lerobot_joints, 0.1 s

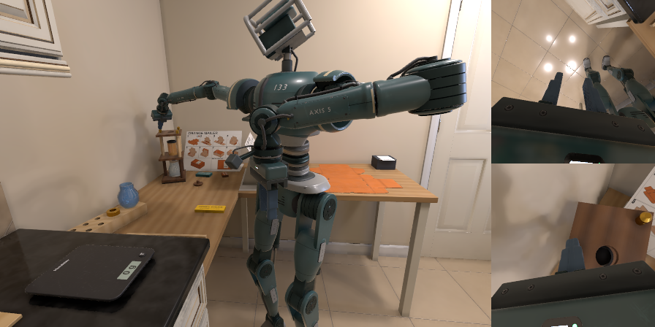R joints 36 103 -57 53 -99 54 54, 211 -893 344, 0 -61 -79, -100 1 -1, 0. L joints 107 66 -114 123 92 -80 36, 370 276 269, -1 0 -100, -35 -94 0, 37. Torso joints 504. Base. Camera 727 672 536, -58 -77 -28, -79 61 -3
{"right_j1.pos": 35.8, "right_j2.pos": 102.7, "right_j3.pos": -57.2, "right_j4.pos": 52.6, "right_j5.pos": -98.8, "right_j6.pos": 54.1, "right_j7.pos": 54.4, "right_grip.pos": 0, "left_j1.pos": 107.3, "left_j2.pos": 65.7, "left_j3.pos": -114.1, "left_j4.pos": 123.2, "left_j5.pos": 91.6, "left_j6.pos": -79.7, "left_j7.pos": 35.6, "left_grip.pos": 34, "t1.pos": 503.8, "forward.pos": 0.0, "left.pos": 0.0, "turn_left.pos": 0.0}

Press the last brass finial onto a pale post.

{"right_j1.pos": 35.7, "right_j2.pos": 101.0, "right_j3.pos": -54.9, "right_j4.pos": 50.2, "right_j5.pos": -98.7, "right_j6.pos": 56.6, "right_j7.pos": 51.5, "right_grip.pos": 0, "left_j1.pos": 107.6, "left_j2.pos": 65.2, "left_j3.pos": -113.9, "left_j4.pos": 123.2, "left_j5.pos": 92.0, "left_j6.pos": -80.0, "left_j7.pos": 36.1, "left_grip.pos": 34, "t1.pos": 502.6, "forward.pos": 0.0, "left.pos": -0.2, "turn_left.pos": 0.0}
